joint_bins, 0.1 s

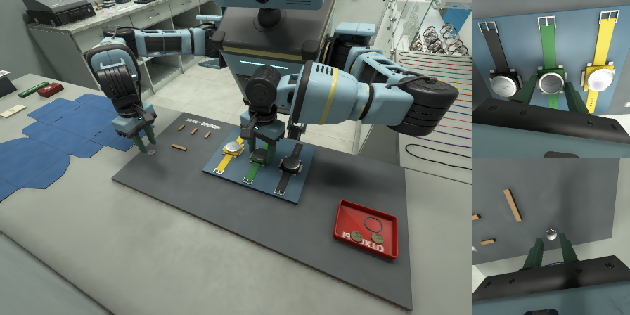R joints 135 43 -98 95 -80 90 -39, 551 -235 49, 0 1 -100, 100 0 0, 32. L joints 129 32 -87 114 -82 93 66, 442 103 47, 0 0 -100, -28 -96 0, 55. Torso joints 326. Base. Camera 869 262 493, -61 -35 -71, -45 89 -5

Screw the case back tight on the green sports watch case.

128 128 128 128 128 128 128 75 129 128 127 128 128 127 169 127 128 128 128 128
